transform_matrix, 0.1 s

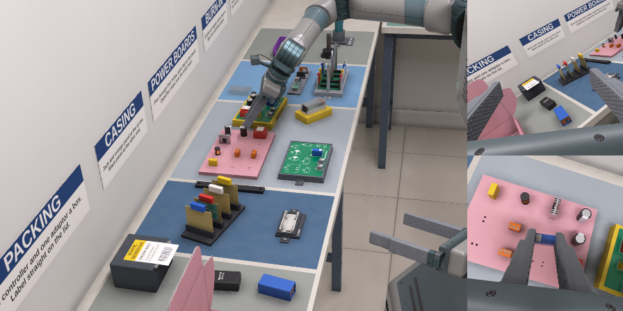R 723 -168 864, 53 -1 -85, -2 -100 0, 28. L 381 593 1038, 82 -57 -7, -57 -77 -28, 128. Base. Camera 549 1652 1871, 11 -84 -53, -99 -8 -7
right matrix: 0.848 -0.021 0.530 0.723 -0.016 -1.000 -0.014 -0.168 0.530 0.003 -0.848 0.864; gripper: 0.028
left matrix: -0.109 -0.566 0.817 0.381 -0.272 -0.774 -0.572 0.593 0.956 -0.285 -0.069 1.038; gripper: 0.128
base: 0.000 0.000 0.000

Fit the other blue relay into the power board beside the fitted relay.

right matrix: 0.835 0.177 0.521 0.696 0.152 -0.984 0.091 -0.161 0.529 0.003 -0.849 0.876; gripper: 0.000
left matrix: -0.109 -0.565 0.818 0.381 -0.273 -0.774 -0.572 0.593 0.956 -0.286 -0.070 1.038
